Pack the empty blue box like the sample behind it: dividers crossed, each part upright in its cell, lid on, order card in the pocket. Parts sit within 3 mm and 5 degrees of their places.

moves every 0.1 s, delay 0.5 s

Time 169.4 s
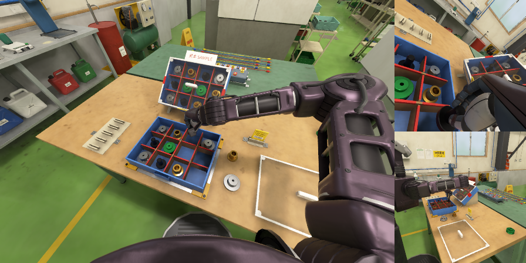C552 R496602339494599509442489581011t513528604i520550605m504554605r491536547l482535543e577542306 E500552

R499532499
R499527499
R499519498t500511497i499496499m500493497
R499512498t500504499i500499500m500498499
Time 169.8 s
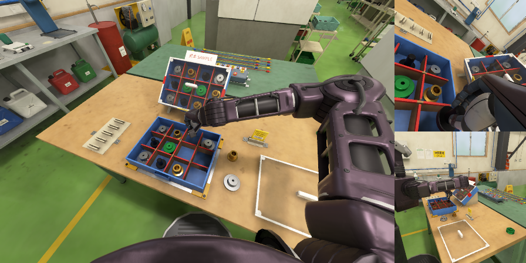C552 R495605338494599509442489581011t512528604i520550605m504554605r491536547l482535543e576545307 E500552

R499508499t500499500i500501500m500501500
R499505499t500497500i500503500m500503500
Rt500496500i500504500m500504500
Rm500503500
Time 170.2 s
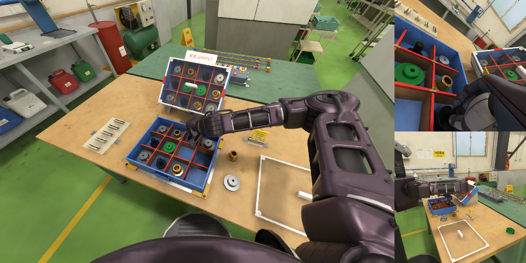C552 R495616338494599509442489581011t512528604i520550605m504554605r491536547l482535543e576553307 E500552

Rt500497500i500503500m500501500r500500501l500500501
Rm501498500r500499504l500500503
R500493500i500502500r500499503l500499502e499490501
R501483500r500499505l501498504e502483500
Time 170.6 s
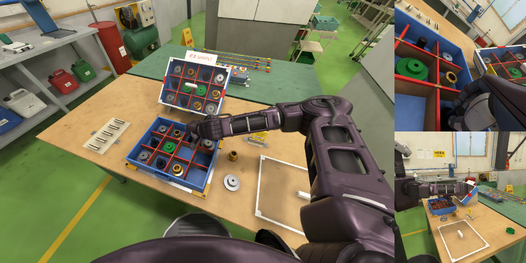C552 R495619338494599509442489581018t512525605i520553605m504557605r491536547l482535543e575555307 E500552

R509473503500503500500r500499504l500499503
R523467507499506500500r500499504
R538471512499510500500t500493500i500507500m500507500r500500502l500500501
R548483516499512500500l501500501
R553495518499513500500r500500501e532493477
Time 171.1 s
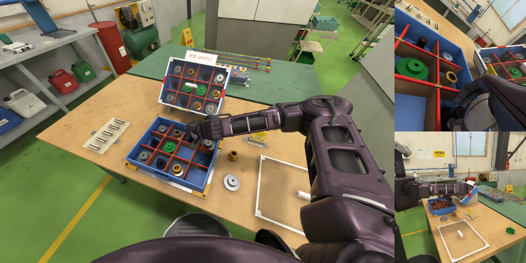C552 R495617338494599509442489581022t512522605i520556605m505557605r491535551l481534545e575552307 E500552

R555501519498514499500
R555501519499514499500l500500501
R555502519499514499500
R555502518499514500500
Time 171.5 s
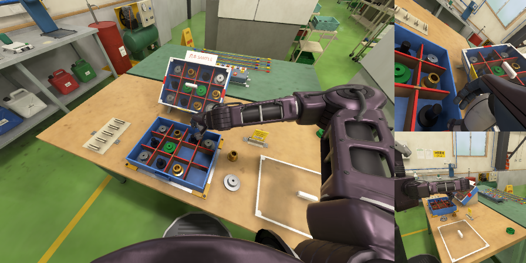C552 R506606342494599509450490586029t512519605i520560605m505560605r491534555l481533548e586545301 E500552

R556502517499514500500e519499479
R556502516499514500500e516499481
R556501514499514499500e514499482
R557501511499514499500e514499481
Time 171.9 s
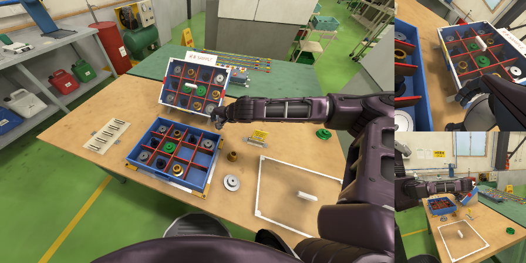C552 R528607349496600508467492594036t512515605i520563605m505564605r491534556l482533549e596545292 E500552

R557501508499514500500
R558501506499515500500
R559502504499515499500
R559502502499514499500
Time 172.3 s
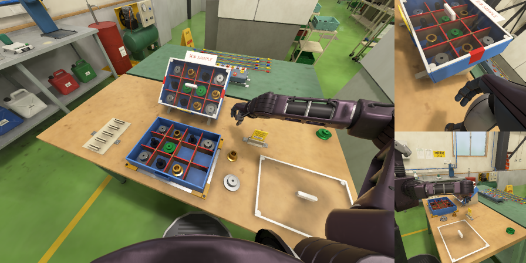C552 R551608356497600506486493599036t512515605i520564605m505564605r491534556l482533550e603545284 E500552

R558501499499514500500
R558501497499514500500e507500487
R558501495499515499500
R558501493499514499500
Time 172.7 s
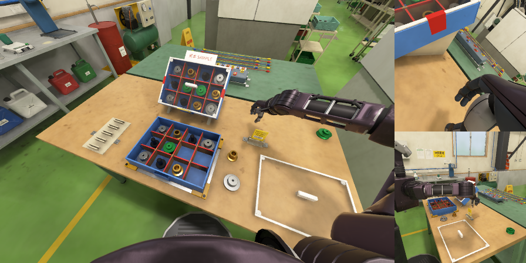C552 R574608359498600505506495600036t512515605i520564605m505564605r491534556l482533550e607545277 E500552

R557502490499514499500
R558502488499514500500
R557501487499514500500
R557501487499514499500
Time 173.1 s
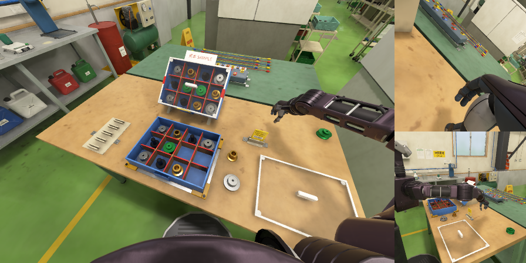C552 R601609359499600504527497596036t512515605i520564605m505564605r491534556l482533550e610546272 E500552

R557501487499514499500
R556502488499514499500e498502505
R554503488499513500500e496503511
R545505490499511499500e494505514
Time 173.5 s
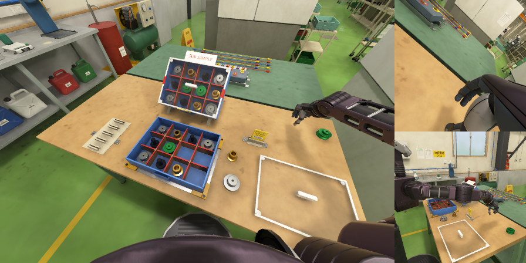C552 R621610355499600502543498590036t512515605i520564605m505564605r491534556l482533550e612548267 E500552

R532509493499508499500
R517508496500505499500
R507504498
R501500499
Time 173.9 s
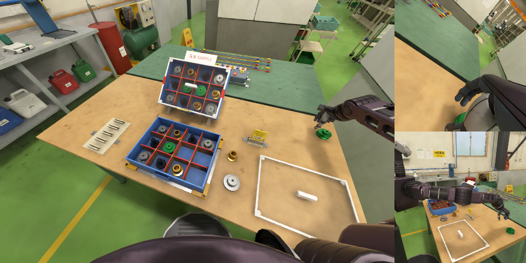C552 R644612350500600501559500581036t512515605i520564605m505564605r491534556l482533550e612550269 E500552

hold
R498499499
R498501499
R498507501
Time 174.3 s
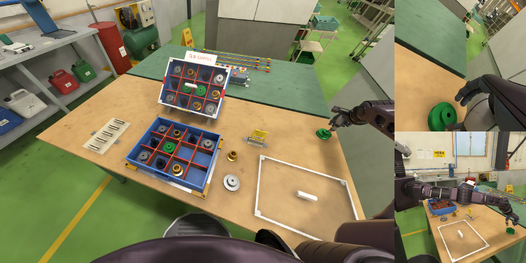C552 R656615347500600500567500574036t512515605i520564605m505564605r491534556l482533550e610552272 E500552

R498514502t500505500i500496500m500495500
R498518502
R499517501t500505500i500496500m500495500
R499510499t500505500i500496500m500495500
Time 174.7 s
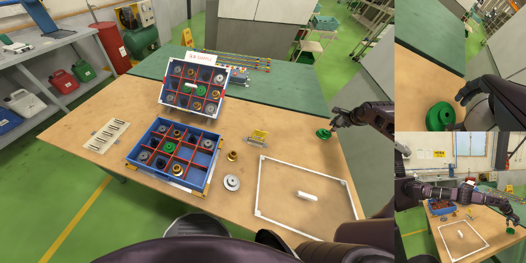C552 R656615348500600500567500574036t512515605i520564605m505564605r491534556l482533550e610552273 E500552

Rt500504500i500496500m500495500
Rt500499500i500496500m500497500
Ri500496500m500500499
Rt501506499i500499500m500497499
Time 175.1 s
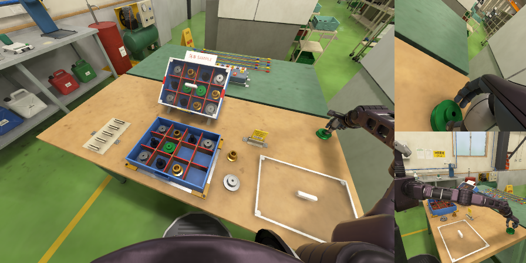C552 R656621348500600500567500574027t512520605i520560605m505559605r491534556l482533550e608556276 E500552

Rt501514497i500498499m500495498r500500498l501500499
Rt501515496i499497499m500494498l501500498
Rt501513497r500500497
Ri499495499m499493498l500500498
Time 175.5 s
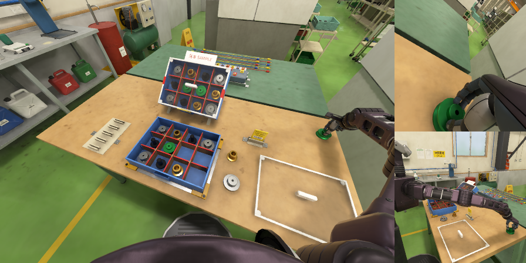C552 R656622348500600500567500574024t512519605i520555605m505556605r491534556l482533550e608556276 E500552

Rr500500498l500500498
Rr500500498l500500498
hold
R498499499r500500498l500501498
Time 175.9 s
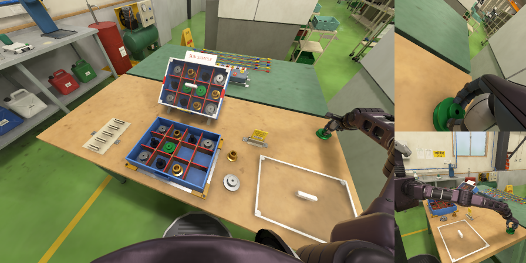C552 R656622348500600500567500574021t513522604i520556605m506557605r492534554l482533548e608556276 E500552

hold
Rr500500498l500501498
hold
hold
R493490500500499500500t500512497r500501499l500500499
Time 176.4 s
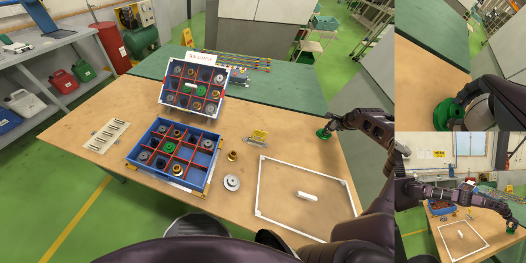C552 R656622348500600500567500574021t513522605i520556605m505556605r492533550l482534545e608556276 E500552

R485482500500497500500
R468479502500494500500t500513497r500501499
R453482502500491500500r500501499
R444486504500488500500t501514496i499494498m500492497
R441489504500487500500t501516495i499493498m500491496r500501499
R441491505500488500500m500490496
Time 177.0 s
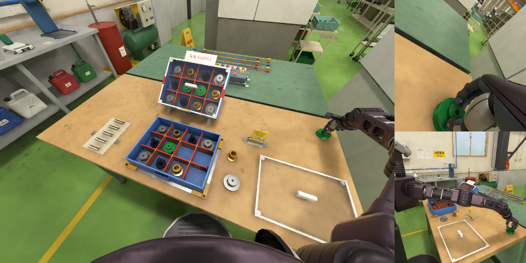C552 R654620349500600500566500575021t513522604i520556605m505556605r492534548l482535543e609554273 E500552

R440491505500488501500r500501499
R440492505500488501500
R440492504500487501500e496491506
R440492503500487500500e495489511
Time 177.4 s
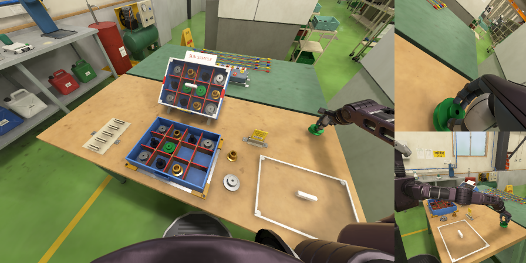C552 R634614350501600500554500584021t512522604i520556605m505556605r492535547l482535543e613549267 E500552

R440491502500487500500
R441492500499488500500
R441492498499488501500
R440492496500487501500
